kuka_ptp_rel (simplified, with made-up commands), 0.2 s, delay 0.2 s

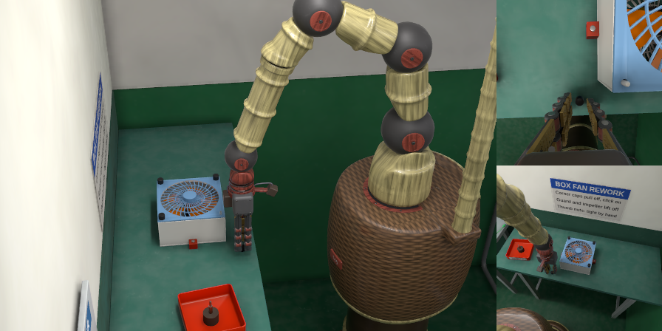R joints 19 8 47 106 1 19 -5, 418 -135 38, 0 0 -100, -27 -96 0, 29. Torso joints 250. Base. Camera 962 1227 1344, -31 -75 -59, -92 38 0

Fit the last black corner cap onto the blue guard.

PTP_REL {A1 0.05, A2 0.27, A3 0.24, A4 -0.12, A5 0.04, A6 -0.41, A7 -0.09}
GRIP(7.8)
